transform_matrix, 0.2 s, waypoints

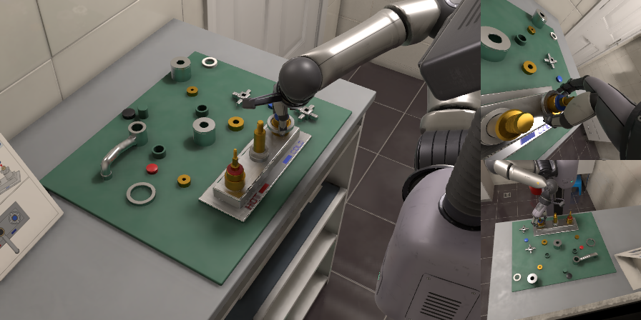R 384 -278 70, 0 0 -100, 41 -91 0, 47, tips 13 10 104, 20 70 105, 5 70 105, -8 36 47. Camera 148 544 815, 26 -66 -71, -93 -37 1
matrix: 0.913 0.409 -0.002 0.384 0.409 -0.913 -0.003 -0.278 -0.003 0.002 -1.000 0.070; gripper: 0.047; thumb: 0.013 0.010 0.104; index: 0.020 0.070 0.105; middle: 0.005 0.070 0.105; ring: -0.008 0.036 0.047

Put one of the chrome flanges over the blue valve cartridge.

matrix: 0.913 0.409 -0.002 0.384 0.409 -0.913 -0.003 -0.278 -0.003 0.002 -1.000 0.059; gripper: 0.032; thumb: 0.013 0.025 0.102; index: 0.018 0.062 0.105; middle: 0.005 0.063 0.104
